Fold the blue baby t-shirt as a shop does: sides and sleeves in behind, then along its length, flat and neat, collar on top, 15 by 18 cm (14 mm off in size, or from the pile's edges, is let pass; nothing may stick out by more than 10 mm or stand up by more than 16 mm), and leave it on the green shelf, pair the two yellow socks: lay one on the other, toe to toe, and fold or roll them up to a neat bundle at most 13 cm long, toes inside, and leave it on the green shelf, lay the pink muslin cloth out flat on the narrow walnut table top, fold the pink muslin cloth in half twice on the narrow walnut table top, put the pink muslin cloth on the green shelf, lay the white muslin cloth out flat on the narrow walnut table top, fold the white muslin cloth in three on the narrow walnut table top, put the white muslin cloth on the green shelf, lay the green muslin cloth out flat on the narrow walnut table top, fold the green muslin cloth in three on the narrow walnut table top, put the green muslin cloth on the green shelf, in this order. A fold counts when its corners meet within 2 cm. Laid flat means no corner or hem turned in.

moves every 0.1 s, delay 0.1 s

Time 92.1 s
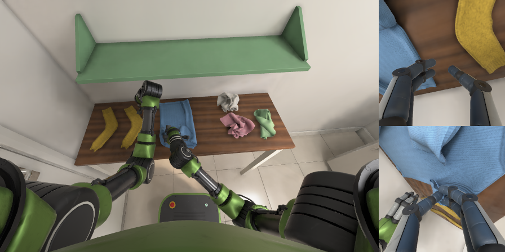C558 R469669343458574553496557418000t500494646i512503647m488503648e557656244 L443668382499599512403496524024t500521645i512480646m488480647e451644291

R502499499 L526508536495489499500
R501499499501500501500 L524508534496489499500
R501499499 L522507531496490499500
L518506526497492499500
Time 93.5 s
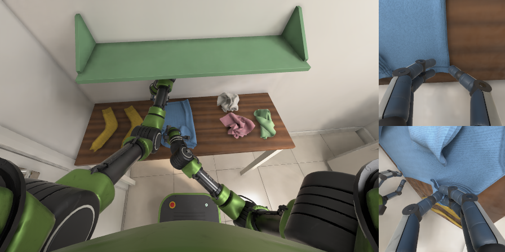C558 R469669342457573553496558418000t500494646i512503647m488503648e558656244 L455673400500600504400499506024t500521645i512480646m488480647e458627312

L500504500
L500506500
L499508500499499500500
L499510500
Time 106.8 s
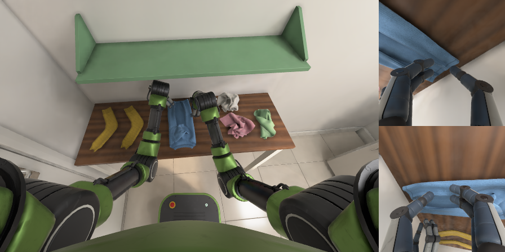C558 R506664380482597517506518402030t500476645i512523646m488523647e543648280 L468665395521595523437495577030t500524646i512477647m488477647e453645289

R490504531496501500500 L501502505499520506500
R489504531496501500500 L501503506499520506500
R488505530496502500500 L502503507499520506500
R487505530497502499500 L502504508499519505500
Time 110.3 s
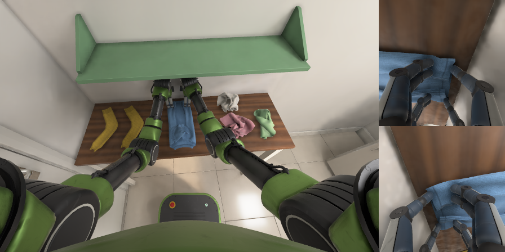C558 R494678408493600499504499400033t500475646i512525646m488525647e529627310 L468677406507600499488501599033t500525646i512476646m488475647e452636304

Li500498501
R500503500499500500500t500505500i500496501m500496500 Lt500495500i500502501m500504500
R500503499t500506500i500495500m500495500 L500503498i500503501m500505500
R500503497t500506500m500495500 L500503496t500495500i500504501
R501503495t500506500i500495500m500495500 L500503495t500494500i500504500m500505500
R501503494t500506499i500495500m500495500 L501503494t500494500i500504500m500505500
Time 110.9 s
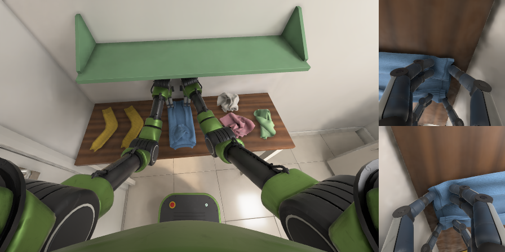C558 R496678407493600498505498400024t500480646i512521646m488521647e531626309 L469677404507600499488502599025t500520646i512478646m488479647e455636303

R501503495t500506499m500495500 L501502495t500494500i500504500m500505500
R501503495t500506500i500496501m500495500 L501502495t500494500i500504501m500505500
R501502495t500505500i500496500m500495500 L500502495t500494500i500503501m500505500
R501502494t500505500i500496500m500495500 L500502495t500494500i500503501m500505500
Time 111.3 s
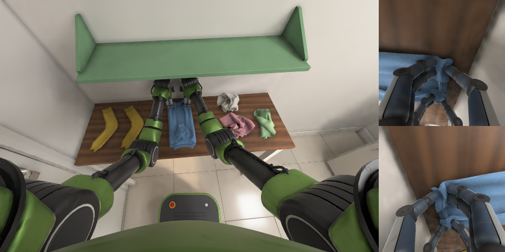C558 R496677405493600498505498400013t500486646i512517646m488516647e532627308 L470677403507600499488502599013t500514646i512483646m488484647e455637301

R501503494t500506500i500495500m500494500 L500503494t500494500i500504501m500505500
R501503494t500506500m500494500 L501503494t500494500i500504501m500505500
R501503494t500506499i500496500m500494499 L501503494t500493499i500504500m500506500
R501503494t500501499i500495500m500493499 L500503494t500497499i500505501m500506500
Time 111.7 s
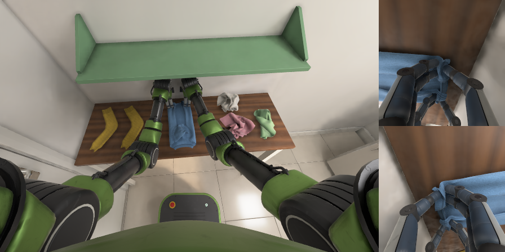C558 R496677404493600498505499400005t500490647i512513646m488511647e532629307 L470677401507600499488501599005t500510647i512488646m488488647e455638300

Rm500493499 Li500505500m500507499
R500503496t500501499i500496501 L500503496m500507499
Ri500495500m500494499 Li500506500m500508499
Ri500495500m500493499
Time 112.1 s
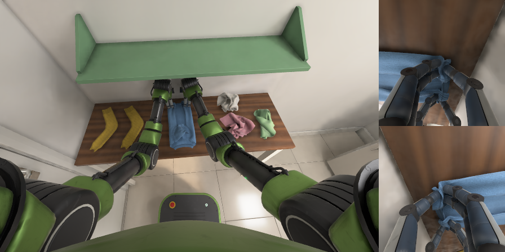C558 R496677403493600498505499400003t500488647i512509647m488507647e532629306 L470677400507600500488501599004t500512648i512491647m488491648e455638299

Ri500494500 Li500506500m500503499
Rt500508497i500495498m500495498 Lt500486494i500507497m500509496
Rt500518492i500489495m500488494 Lt500477489i500513493m500516492
Rt500526486i500483491m500482490 Lt500470484i500518490m500521489
Rt500527486i500482491m500481490 Lm500521489
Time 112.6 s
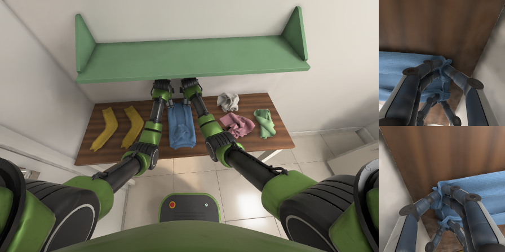C558 R494677404493600498505499400000t500489646i512506646m488505647e530629307 L468677402507600499488501599000t500511647i512493647m488494647e452638301

Rt500526486 Lt500473485
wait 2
R501501498501500500500 L500502498501500500500
R501500498502500500500 L500500498502500500500
R501498497504500500500 L500497498504500500500
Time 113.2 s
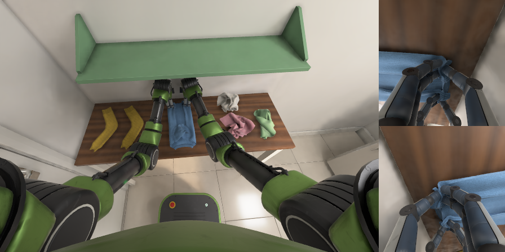C558 R496677403493600499505500400000t500489646i512505646m488504647e532630306 L470677400507600500488501599000t500508646i512493646m488494647e454639299

R501495496507500501500 L499494497507500501500
R501490494509500501500 L499490495510500501500
R501486493512501502500 L500487494512500501500
R501483492514501502500 L501483493514500500500
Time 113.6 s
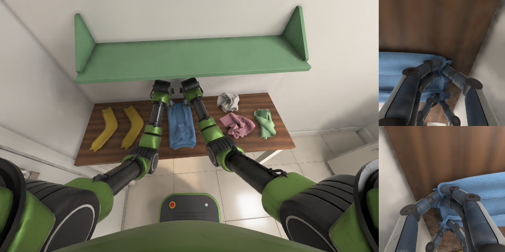C559 R496675402492599508505508400000t500490646i512505646m488504647e533634300 L470675399507599509488492599000t500508646i512493646m488494647e454642293

R502481491515501502500 L501480492515499500500
R502479490516501502500 L501479490516499500500
R502478488516500502500 L502477489516499500500
R502476486516500503500 L502476487516500501500
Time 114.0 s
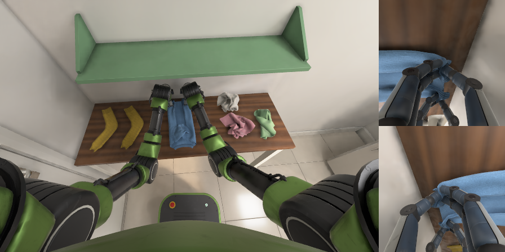C559 R496668399490596527504527404000t500491646i512504646m488504647e536641292 L470667397506596528487473595000t500508646i512493646m488494647e453646285

R502474483516500503500 L502474484516500501500
R503473481516501503500 L501473481516499501500
R504473479516501502500 L502473479516499500500
R504474477516501502500 L502474477516499500500
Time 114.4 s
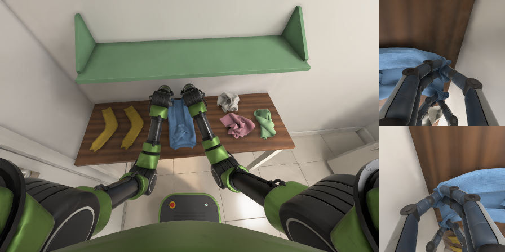C559 R497661395487590541502542409000t500491646i512504645m488504647e539647282 L471660393506590542487459590000t500508645i512493646m488494647e452651275

R503476476515501502500 L502476475515500500500
R504479475512500502500 L503479475513500500500
R504481474509500502500 L503482474510500500500
R504483473506500501500 L503484473
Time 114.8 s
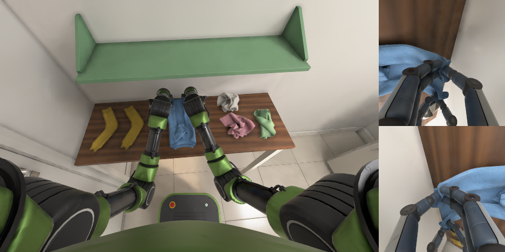C558 R498653387485583554501555416000t500491646i512504645m488504647e542651272 L472652384505583556487445582000t500508645i512493646m488494647e451654265

R504485472 L503485472503500500500
R504486470502500501500 L503486470502500500500
R504487469 L503487469502500499500
R504489468501500501500 L503489468
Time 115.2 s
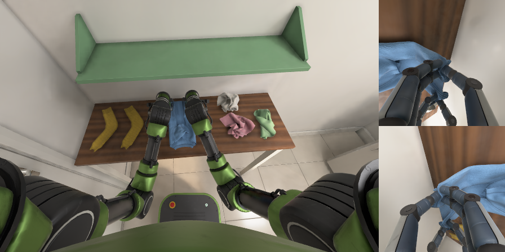C558 R499649379484581556500557418000t500491646i512504645m488504647e545653266 L472649377506581558486443581000t500508645i512493646m488494647e449655258

R504491468 L503490468
R504494468501500501500 L504493468501500500500
R504496469 L504497468501500500500
R504500468 L504500468
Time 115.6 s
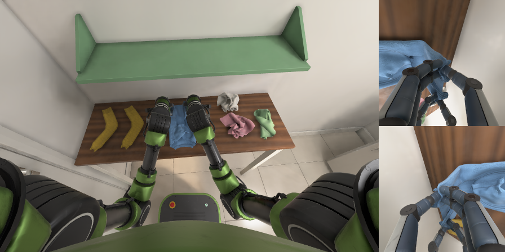C558 R498647370484580557499558418000t500491646i512504645m488504647e546655259 L472646368506580559486442580000t500508645i512493646m488494647e445656251

R504502468 L503502468
R504505467 L503505468
R504507468 L503507468499500500500
R505509468 L504509468
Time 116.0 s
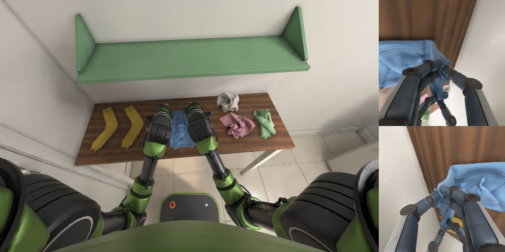C558 R500648360484580557499558419000t500491646i512504645m488504647e550656251 L473648358506580559486442580000t500508645i512493646m488494647e441656242

R504510469499500500500 L504510468
R504512470 L504512469
R504512471 L503513471499500500500
R504514473498500499500 L503514473498500499500
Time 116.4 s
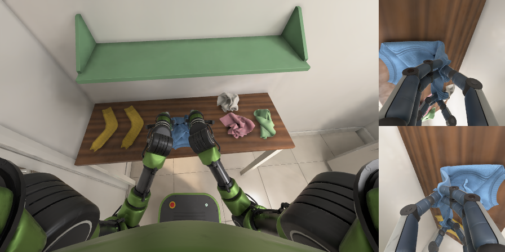C558 R501651351484581557499557418000t500491646i512504645m488504647e556656243 L474651348506581559486442581000t500508645i512493646m488494647e436655234

R504515475497500499500 L503515475497500499500
R504517477495500499500 L503517477495501500500
R503519478495500499500 L503519478495501500500
R503522479495500500500 L503521479495501500500
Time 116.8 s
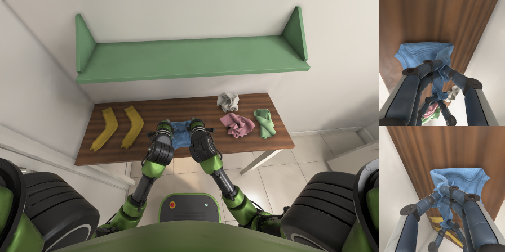C558 R502657343485583553500554416000t500491646i512504645m488504647e560655238 L475657341507583555487446583000t500508645i512493646m488494647e431653228

R503523480495500500500 L502523480495500500500
R503524482495500500500 L502524482495500500500
R503523484495499499500 L502523484495500500500
R502521487 L502521487496500499500
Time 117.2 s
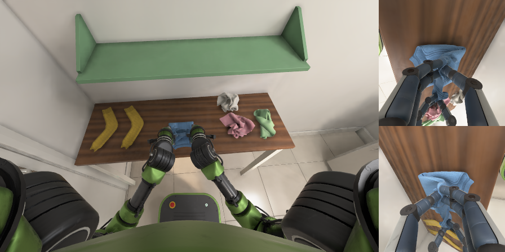C558 R503665337485586548500549413000t500491646i512504645m488504647e564654234 L476665335507586550487451586000t500507645i512493646m488494647e428652224

R502517490497500500500 L501517490497500499500
R501513493498500500500 L501513493
R501508495 L501509495498500500500
R500505497499500500500
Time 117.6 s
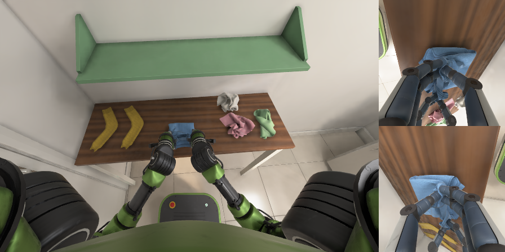C558 R503669335485587546501547412000t500491646i512504645m488504647e566654232 L476669333508587548486453587000t500507645i512493646m488494647e426651223

hold
L500500499
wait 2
R501500500499500500500m500482490 L500500500
R501501500498500500500t500515491i500493496m500490494 L500501500499500500500t500485491i500510494m500511493
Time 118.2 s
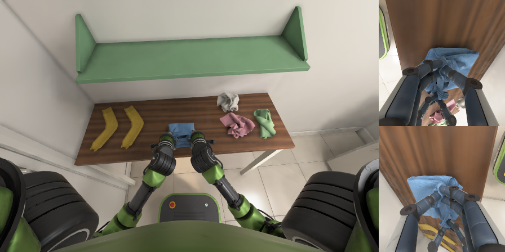C558 R503670335485588546501546411000t500491646i512504645m488504647e567654232 L476670332508588547486454588000t500507645i512493646m488494647e426651223

R500502502497500500500t500496498i500510500m500509499 L500503502497500500500t500505498i500492499m500493498
R500503502495500499500t500481500i500519501m500517500 L499504502495501500500t500521500i500481500m500483499
R499503504493500499500t500477500i500522501m500525500 L499503504493501499500t500524501i500478501m500480500
R500502505492499499500t500479501i500522501m500522500 L499502504491500499500t500522501i500480501m500479501
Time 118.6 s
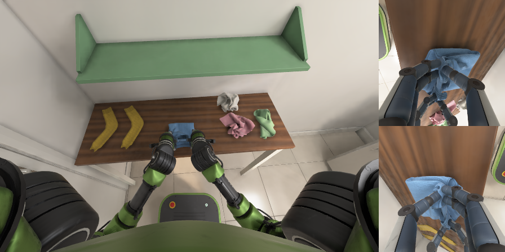C558 R503671335485589542501543410015t500482645i512515646m488514646e564654234 L476671333508589544487457589016t500517645i512483646m488485646e428652224

R500501506490499499500t500491500i500512500m500513500 L500500506490500500500t500510500i500490500m500488500
R500499506489499499500t500498500i500506500m500505500 L500499506489500500500t500502500i500497500m500494500
R499497506488500498500i500501500 L500497507488501500500m500499500
R499495507488500498500 L500496507487501500500
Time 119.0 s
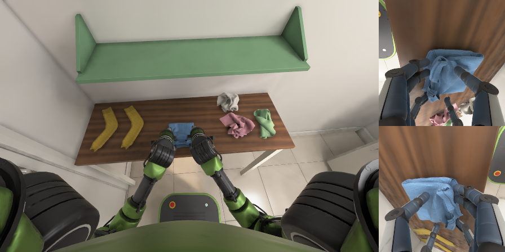C558 R503671337486594531502531405045t500468645i512530646m488530646e559655239 L476671335509594533487468594044t500531645i512470647m488470646e433654230

R499493506488499498500 L500493507488501500500
R499492506489499498500 L500492506489501500500
R499491504491499498500 L500491504491501500500
R500491503492499499500 L500491503492501500500
